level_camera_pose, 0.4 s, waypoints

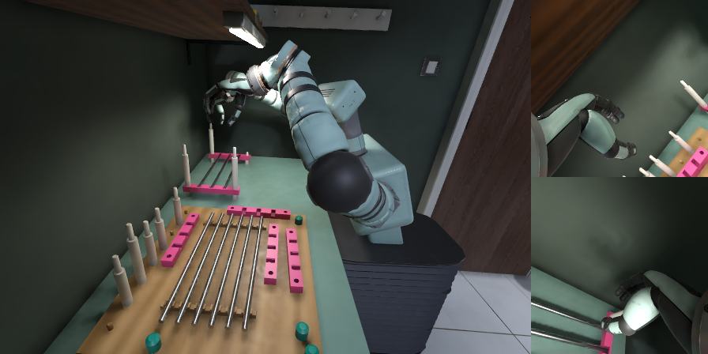R -215 259 1123, 0 100 -1, -93 0 37, 40, tips 13 13 104, 17 65 105, 4 65 105. L -105 126 615, -41 91 10, 88 42 -21, 43, tips 9 -11 104, 18 -67 106, 4 -67 105. Base. Camera 512, 2 42 91, 100 -4 0
R446565531500600499407500537040t500500500i500500500m500500500 L474532404459591510588542479043t500500500i500500500m500500500 B500500500

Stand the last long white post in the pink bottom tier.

R449564524500600498407501536040i500499500 L474532404459591511588542479043i500501500m500500501
